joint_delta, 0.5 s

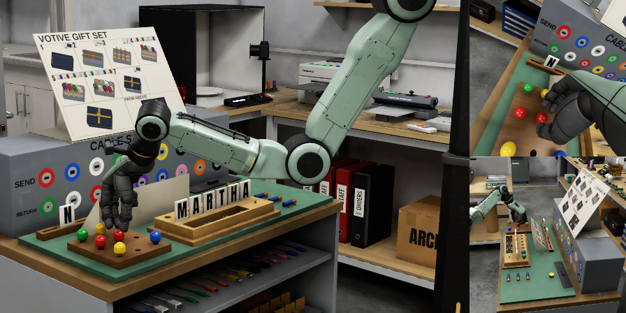R joints -38 24 88 -22 -93 60, 595 333 84, -9 17 -98, 90 -41 -15, 32, tips 19 31 149, 31 81 150, 8 81 150, -13 49 80. Torso joints 727. Base. Camera -462 1568 627, 51 -83 -24, -85 -52 1

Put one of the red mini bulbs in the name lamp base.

R501492477502532512499t500500500i500500500m500499500r500500500
